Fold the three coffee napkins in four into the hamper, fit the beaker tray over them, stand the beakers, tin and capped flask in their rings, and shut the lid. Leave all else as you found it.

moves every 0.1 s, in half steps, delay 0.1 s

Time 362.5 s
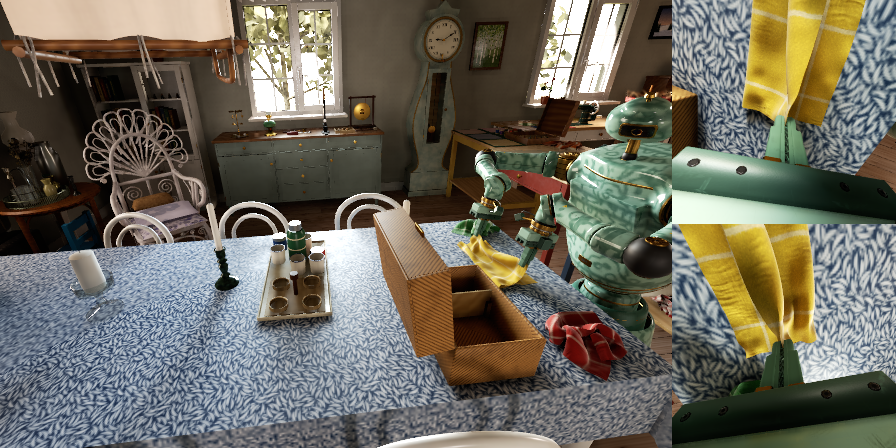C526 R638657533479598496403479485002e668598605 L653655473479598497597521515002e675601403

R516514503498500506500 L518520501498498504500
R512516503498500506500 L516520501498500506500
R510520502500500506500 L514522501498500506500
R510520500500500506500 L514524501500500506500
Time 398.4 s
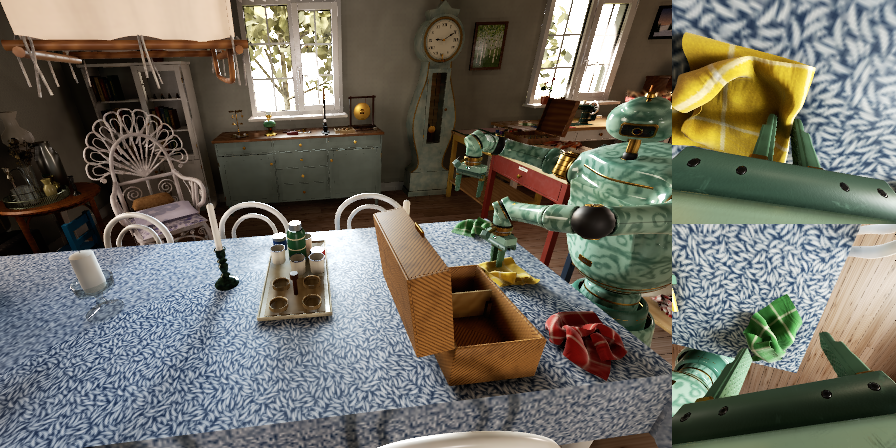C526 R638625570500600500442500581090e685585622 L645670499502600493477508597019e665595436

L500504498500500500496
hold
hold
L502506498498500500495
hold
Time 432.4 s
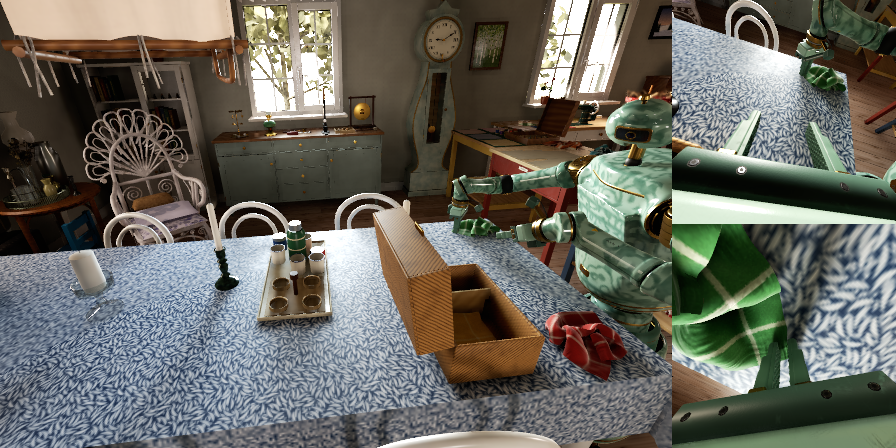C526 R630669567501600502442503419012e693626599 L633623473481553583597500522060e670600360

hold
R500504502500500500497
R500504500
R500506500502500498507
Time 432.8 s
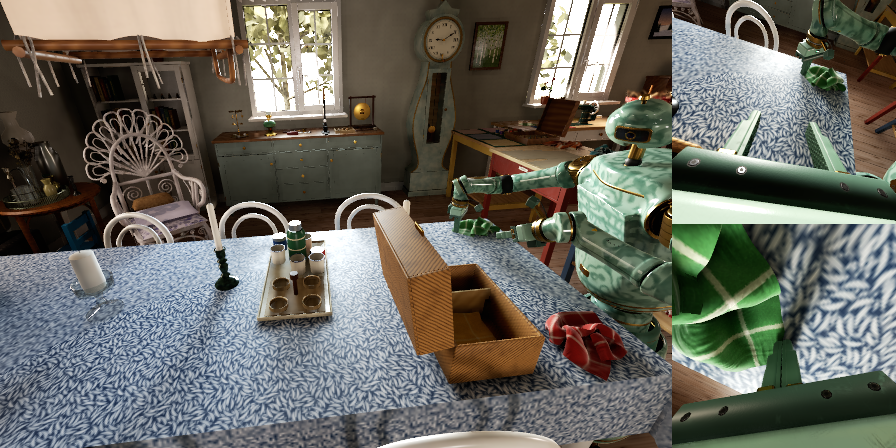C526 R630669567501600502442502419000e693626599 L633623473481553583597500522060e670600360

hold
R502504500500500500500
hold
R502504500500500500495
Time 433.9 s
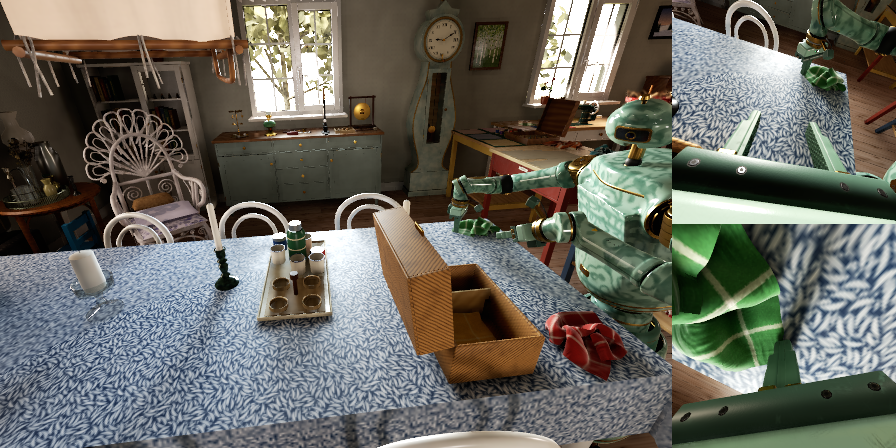C526 R630669567502600502442503419000e692626599 L633623473481553583597500522060e670600360

R502490498
R504478496498500502500
R506470496
R506468496498498502500
R506468496498498502500
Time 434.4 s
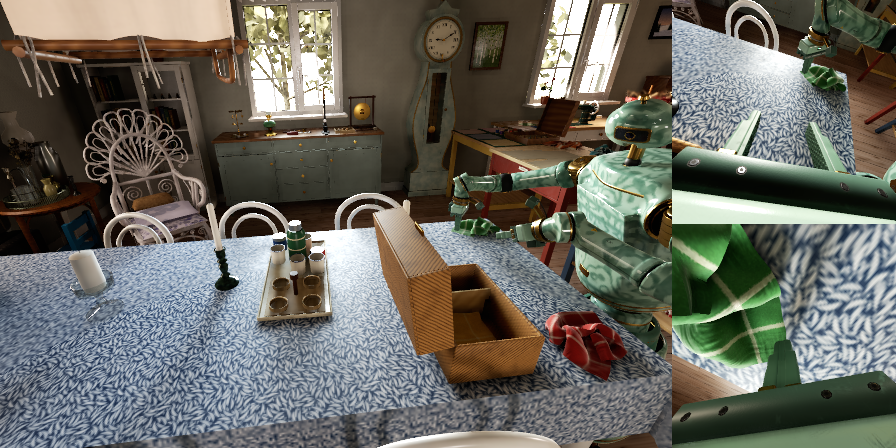C526 R631666567501600502442502419000e693624600 L633623473481553583597500522060e670600360

R504468494496500502500
R503458488496506502500
R503450482496514504500
R503444478496516504500
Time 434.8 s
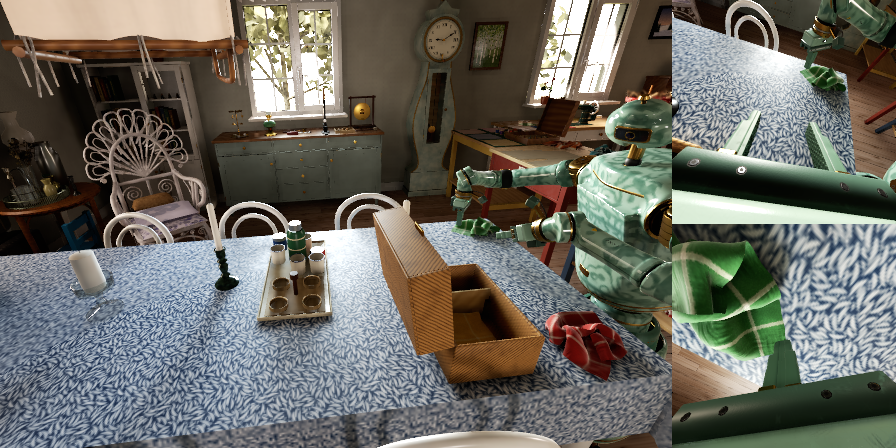C526 R632657565499600499440499420000e692618602 L633623473481553583597500522060e670600360

R505442478494516504500
R505442478494516504500
R503444478494516504500
R503444478496516504500
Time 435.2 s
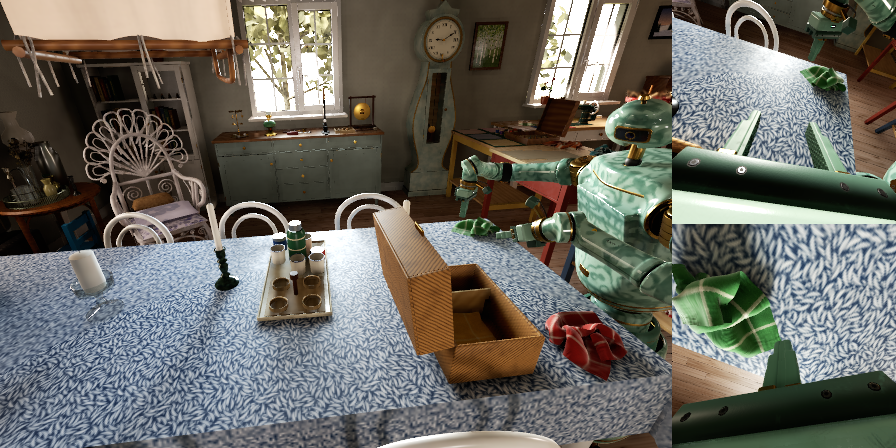C526 R632646560495600497431494427000e691612603 L633623473481553583597500522060e670600360

R503444478496516504500
R503442478494516504500
R503442478494516504500
R503442478494516504500
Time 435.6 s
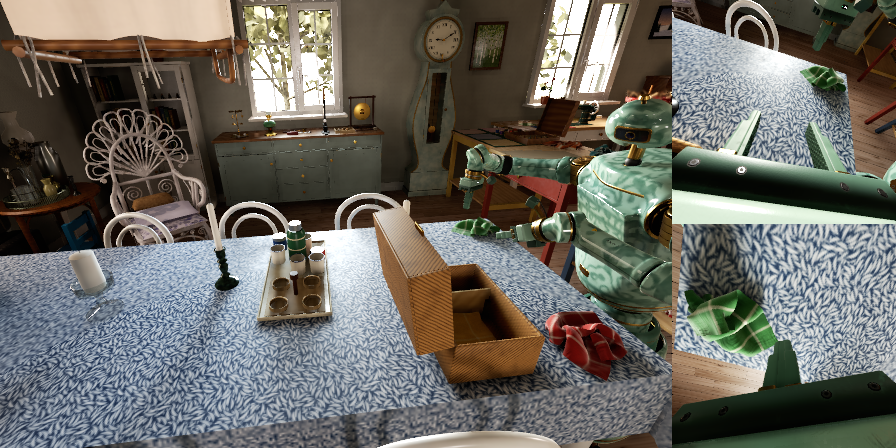C526 R633634555491599494423489437000e689604604 L633623473481553583597500522060e670600360

R503444478496516504500e490468494
R503444478496516504500
R503444478494516506500
R499444476496516506500
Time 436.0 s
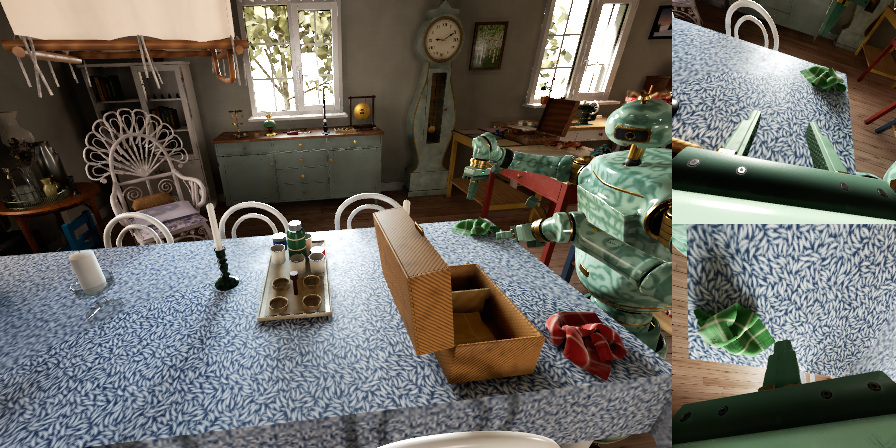C526 R633622551487599492417485447000e687596602 L633623473481553583597500522060e670600360

R495446472496514508500
R491446468496514508500
R491446470496514508500
R491446470498514508500
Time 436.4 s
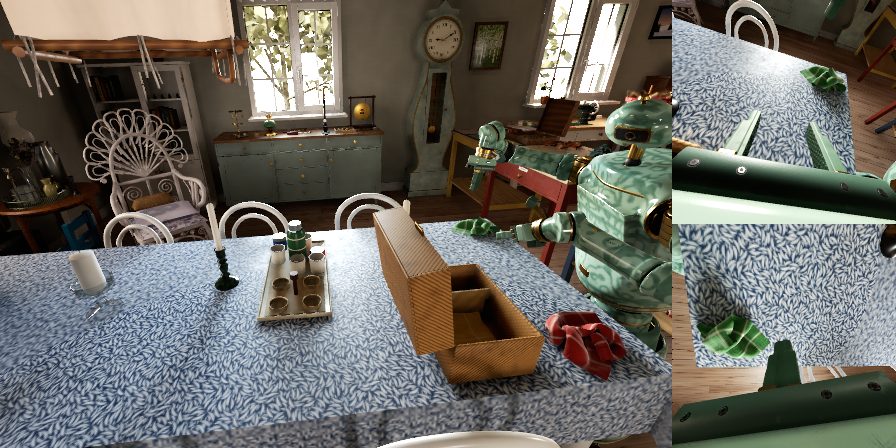C526 R632610545480598491412478457000e684587600 L633623473481553583597500522060e670600360

R491446470498514508500
R491446470496514508500
R491446470496514510500
R491446470496514510500
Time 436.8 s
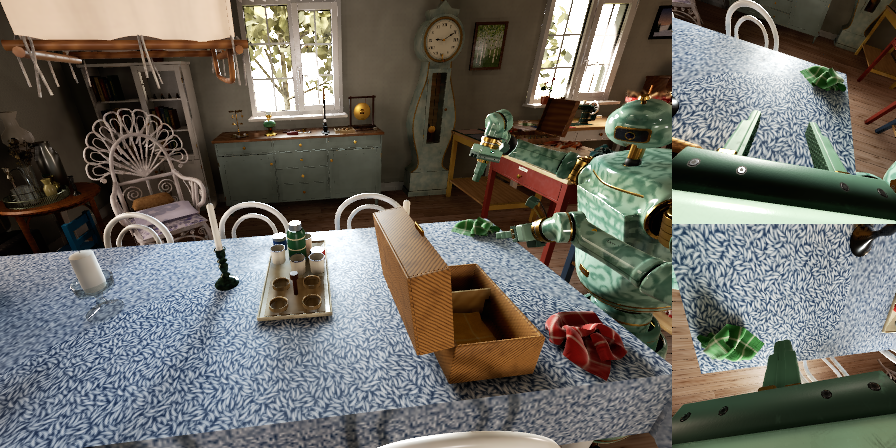C526 R629598538474596492410473467000e681578595 L633623473481553583597500522060e670600360

R491446470496514508500
R491446470496514508500
R491446470498514510500e490462466
R493446470498514510500e493466468
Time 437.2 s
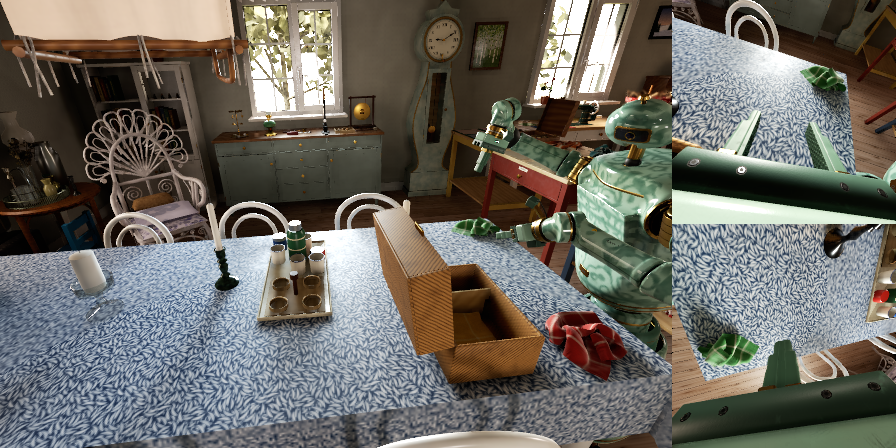C526 R627586531466594493409465479000e679567588 L633623473481553583597500522060e670600360

R493444470496514510500
R491446472496514508500
R493448474496514508500
R497468482
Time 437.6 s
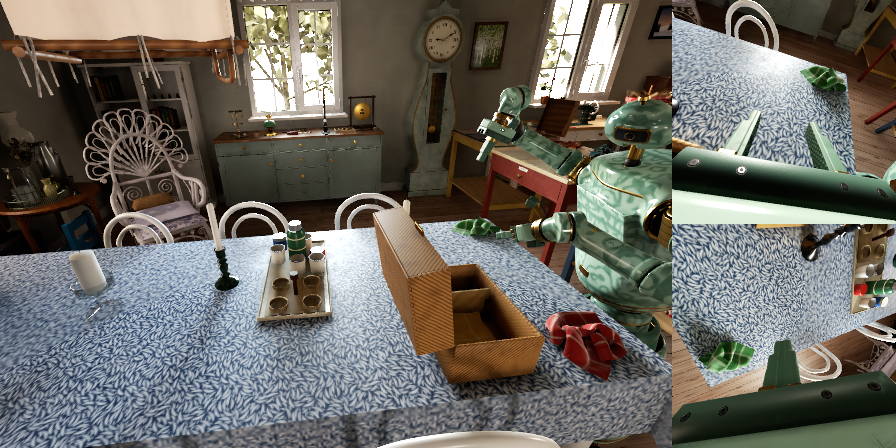C526 R625575526460592495409460488000e679561582 L633623473481553583597500522060e670600360

hold
hold
R500500502
hold
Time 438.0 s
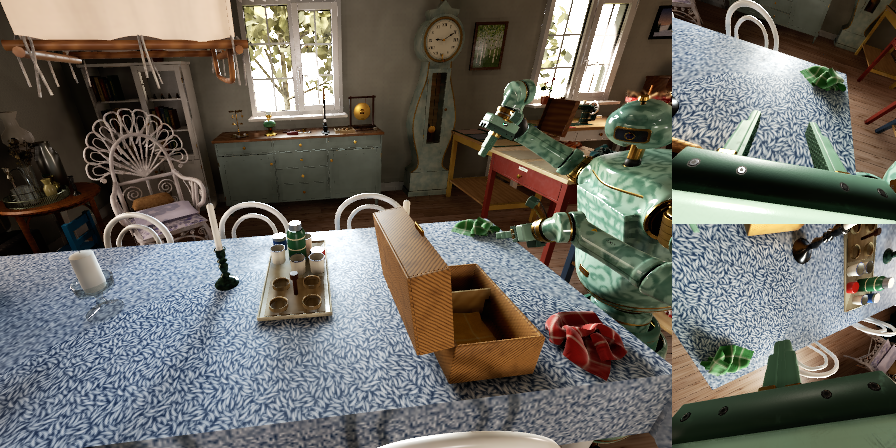C526 R624571524458591496410458492000e679558579 L633623473481553583597500522060e670600360

hold
hold
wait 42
R505530518502492496530
R508562538504482490500
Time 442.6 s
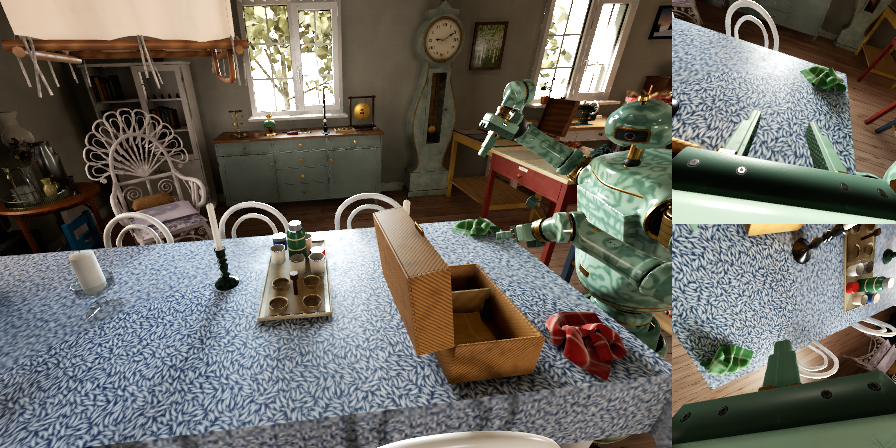C526 R624572524458591496410458491000e679558580 L633623473481553583597500522060e670600360

R506576550505478486500
R506574548505476486500
R510572544503476486500
R510572546503478486500
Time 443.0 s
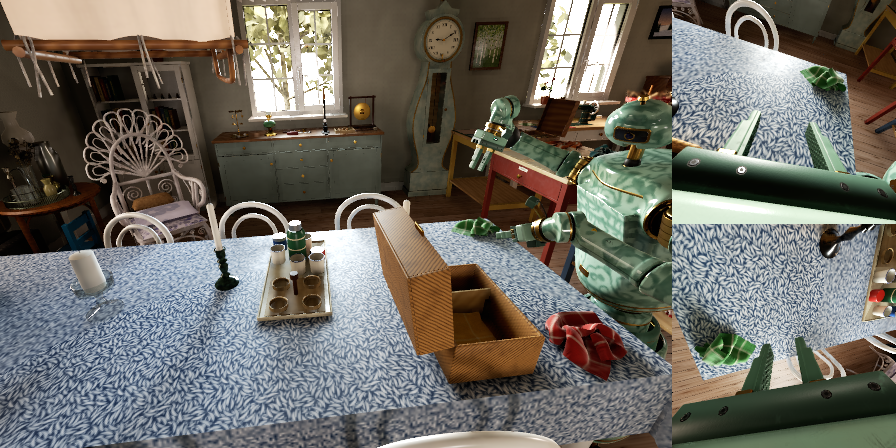C526 R626590535470595492409469472030e680573591 L633623473481553583597500522060e670600360

R508572548505478488500e507562532
R508572546505478488500
R508574546505478486500
R508576546505476486500
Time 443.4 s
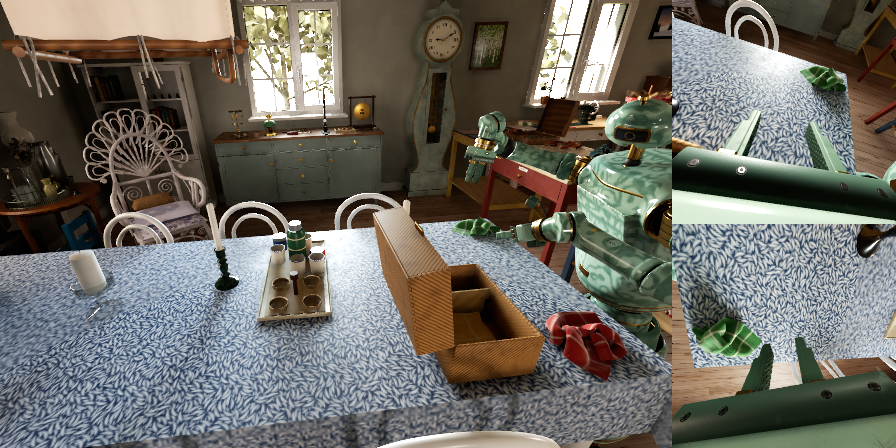C526 R627604544479597491412477458030e681582596 L633623473481553583597500522060e670600360

R508580546505474488500
R506586546508474492500
R506590546510472492500
R506592546510472492500e516566509
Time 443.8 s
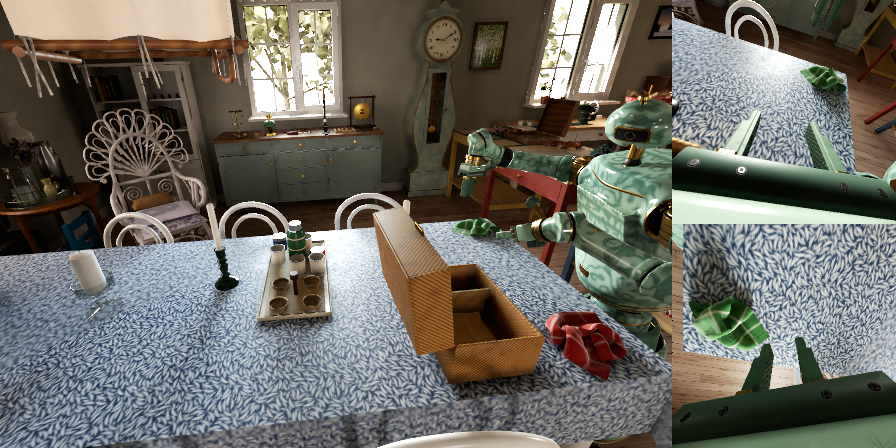C526 R629625555490599493422488438030e685598602 L633623473481553583597500522060e670600360

R506592546508472492500e520570507
R506590546508472492500e520566505
R506590548510472492500
R506584544508474494500
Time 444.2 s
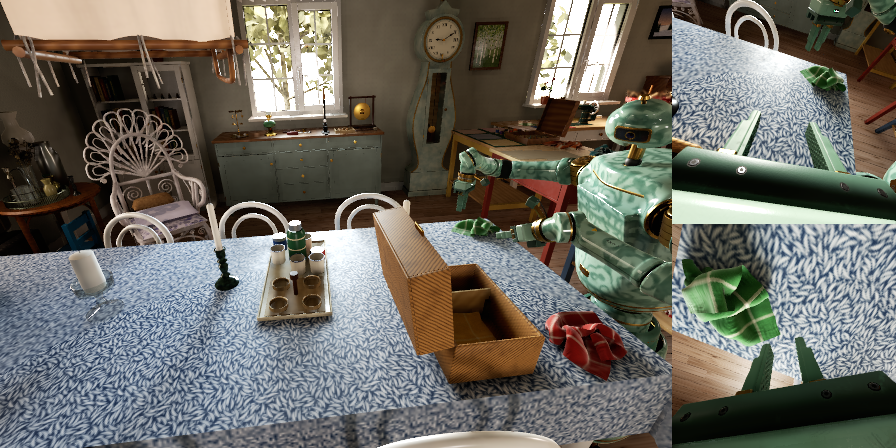C526 R630643564497600497435496425030e689609603 L633623473481553583597500522060e670600360

R503552526506484496500
R502518508
hold
hold
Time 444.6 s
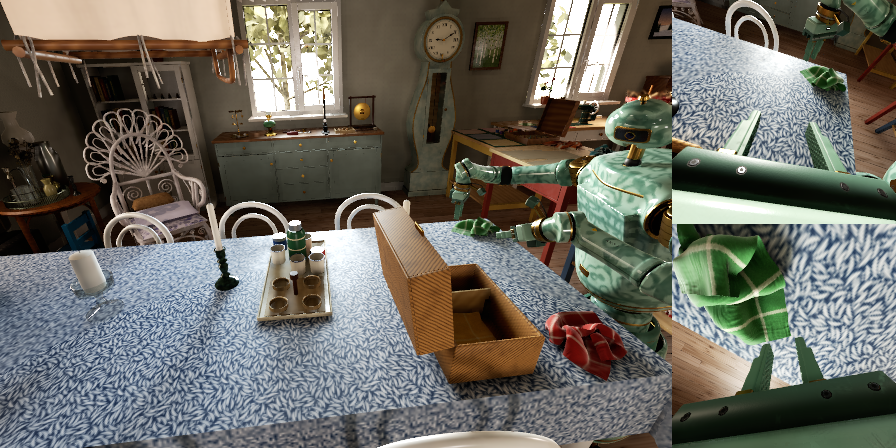C526 R631652569500600500442500418030e691617602 L633623473481553583597500522060e670600360

hold
hold
R502500500
R502506502
R502510502
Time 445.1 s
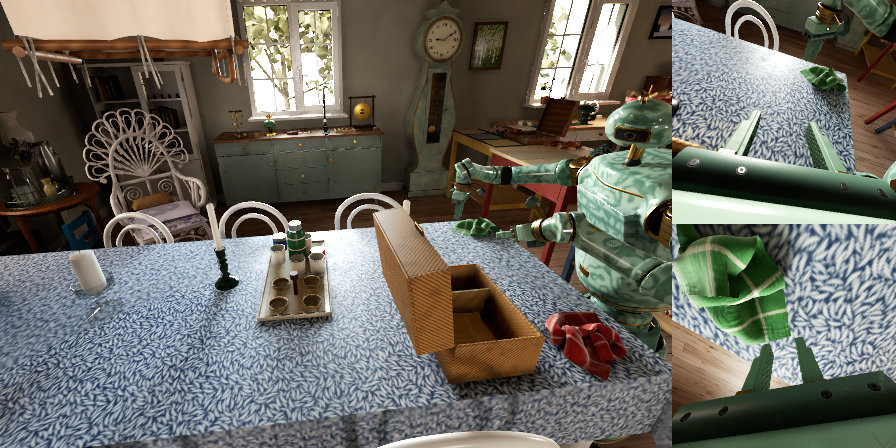C526 R631653569500600500442500418030e692617603 L633623473481553583597500522060e670600360

R502510502500502500500
R502510502
R502510502
R502510502
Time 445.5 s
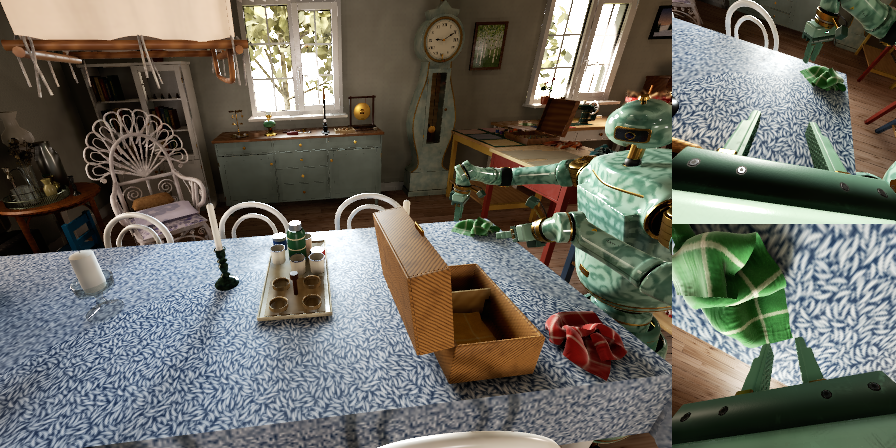C526 R631655569500600500441500419030e692618602 L633623473481553583597500522060e670600360

R502510500
R502510500
R504510500498502500500
R504510502
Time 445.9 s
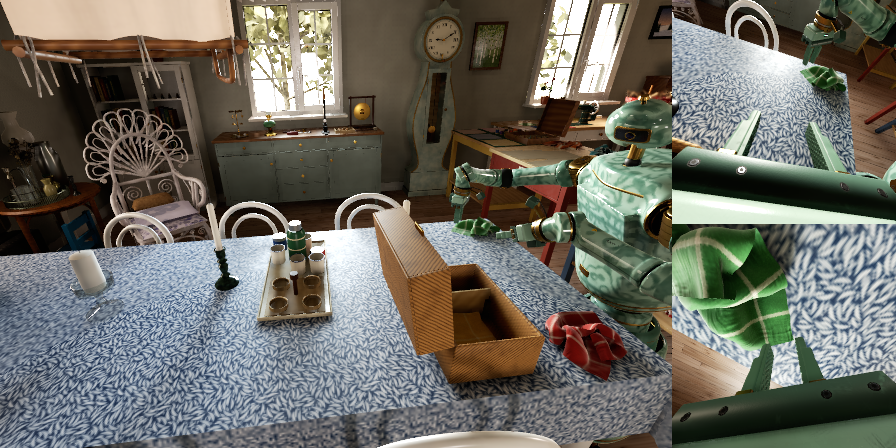C526 R631658569500600500441500419030e693620602 L633623473481553583597500522060e670600360

R502510504
R502510502
R502510500
R502510502
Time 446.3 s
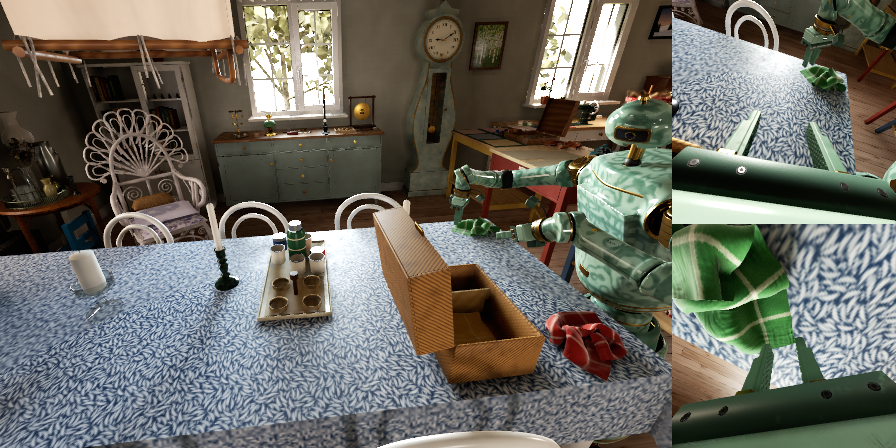C526 R632660570500600500441499419030e694622602 L633623473481553583597500522060e670600360

R502510502500502500500
R502510502
R502510502
R502510502
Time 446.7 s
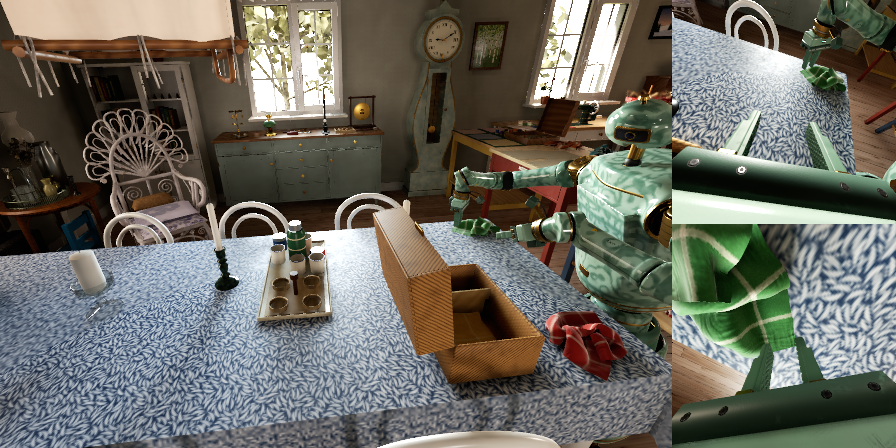C526 R632663570500600499440500420030e695623602 L633623473481553583597500522060e670600360

R502510502
R502510500
R504512500500502500500
R502510502
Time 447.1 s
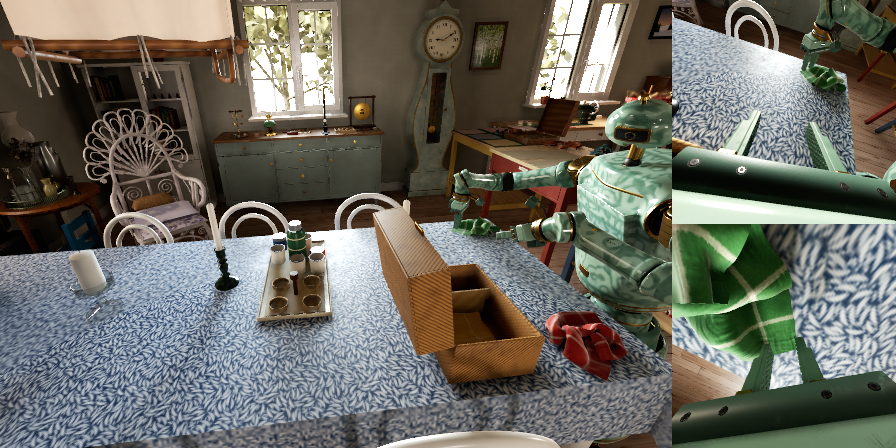C526 R632665570500600499440500420030e695624602 L633623473481553583597500522060e670600360

R502508502
R500508500
R500508500e502512494
R502508500
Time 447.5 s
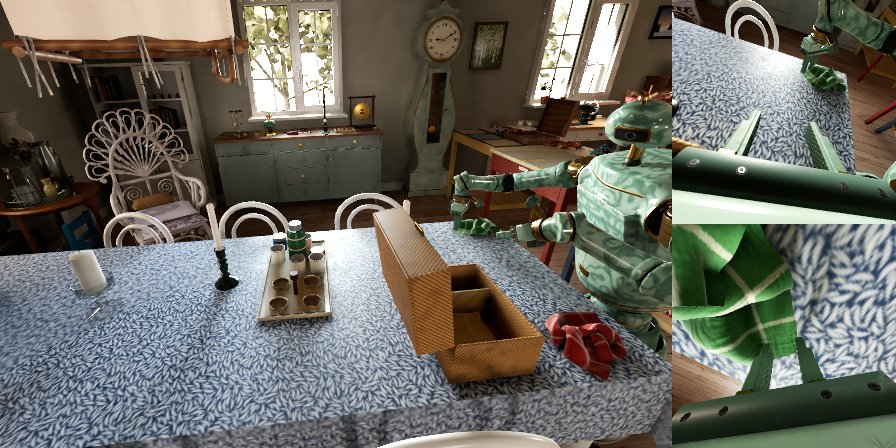C526 R632667571500600500439500421030e696627601 L633623473481553583597500522060e670600360

R502508498
R500508498
R500508500
R502508500
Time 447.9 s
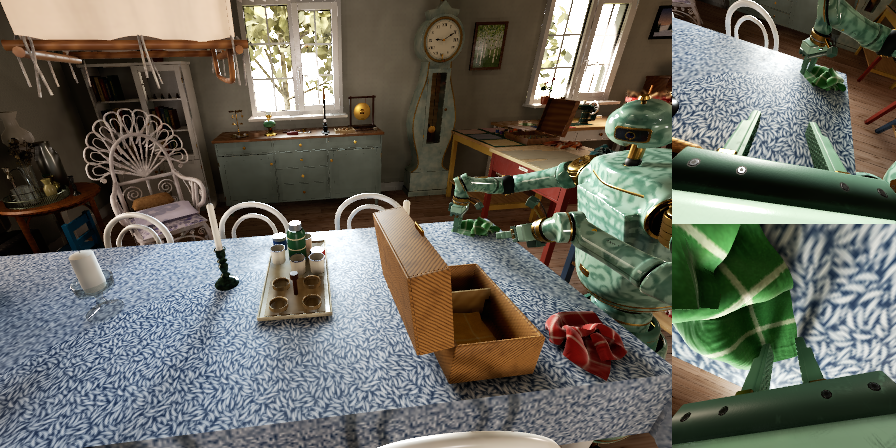C526 R632669570500600500439500420030e696628601 L633623473481553583597500522060e670600360

R502508500
R500498500
hold
hold
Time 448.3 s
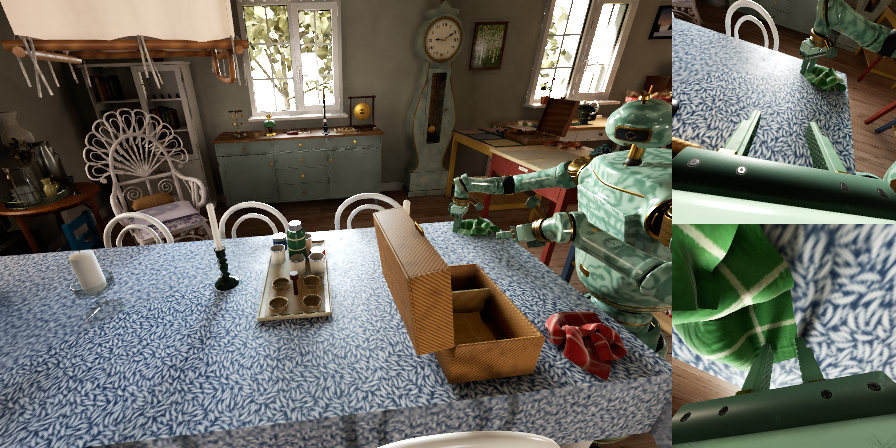C526 R632669571500600500439500420030e696628601 L633623473481553583597500522060e670600360

hold
R502500500
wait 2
R502500500500500500496
R502502500
hold
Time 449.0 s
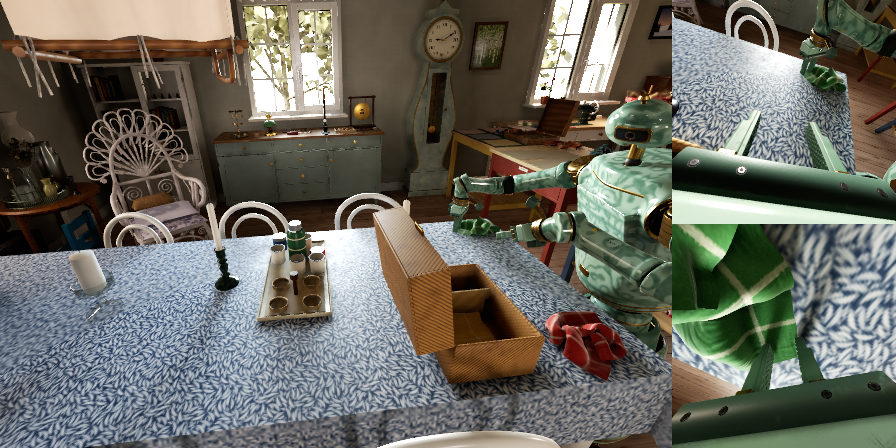C526 R632669571500600500439500420028e696628601 L633623473481553583597500522060e670600360

R500504500
R500506500500500500496
hold
R502506500500500500496
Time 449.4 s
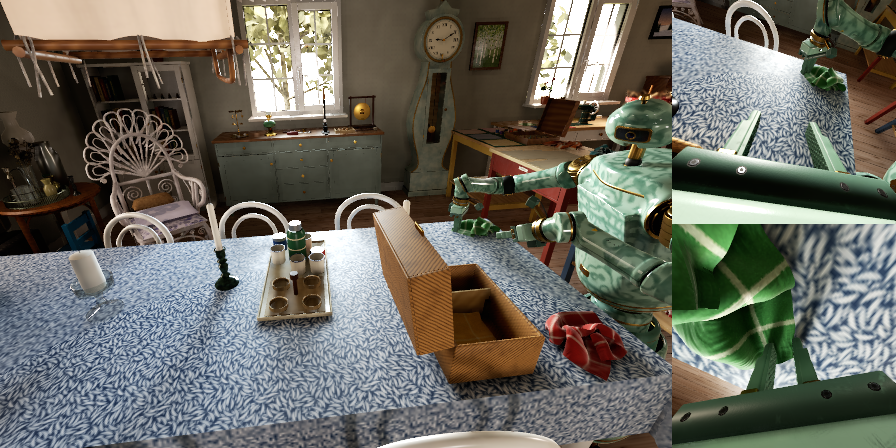C526 R632669571500600500439500420022e696628601 L633623473481553583597500522060e670600360

hold
R502506500500500500496
hold
R500506500500500500495
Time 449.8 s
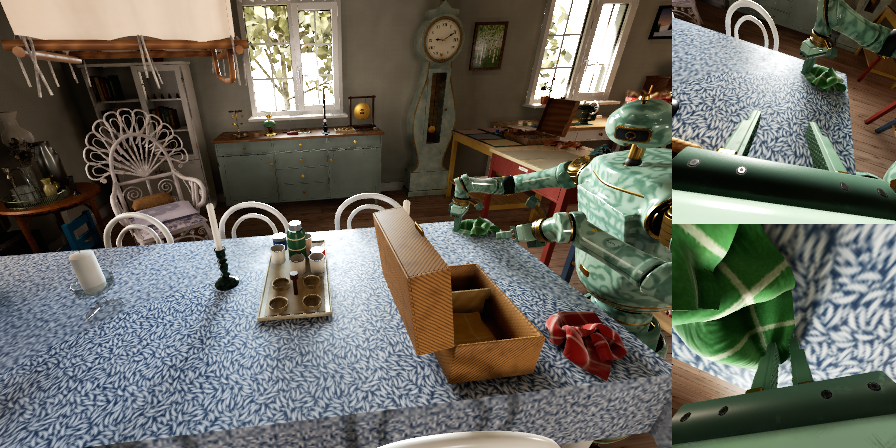C526 R632669571499600500439500420015e697628601 L633623473481553583597500522060e670600360

hold
R502506500500500500497
hold
R502504500500500498496
hold
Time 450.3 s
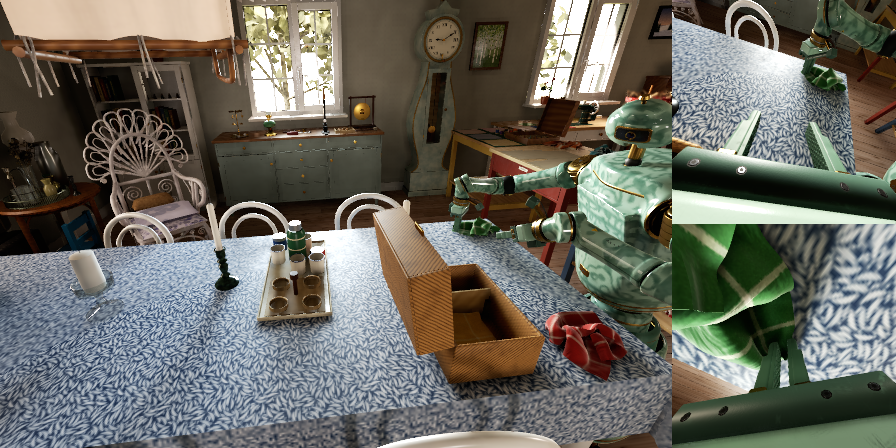C526 R632669571499600500439500420011e697628601 L633623473481553583597500522060e670600360

R500506500
hold
hold
hold
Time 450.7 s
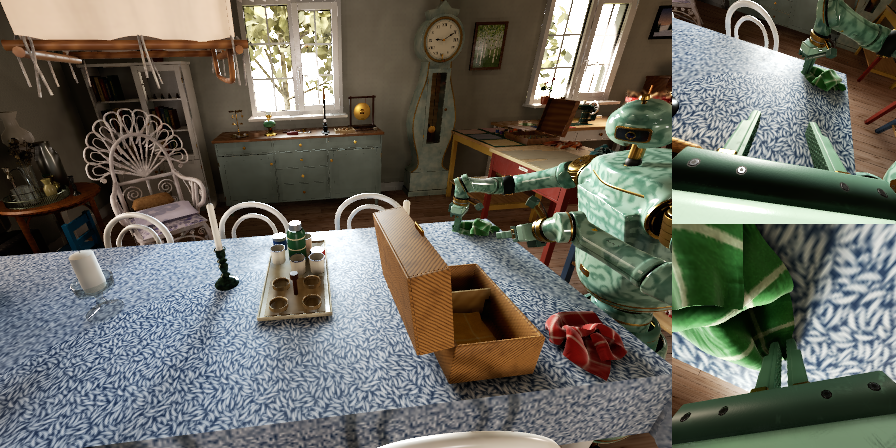C526 R632669570500600500439500420009e696628601 L633623473481553583597500522060e670600360

hold
hold
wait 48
R500502500
hold
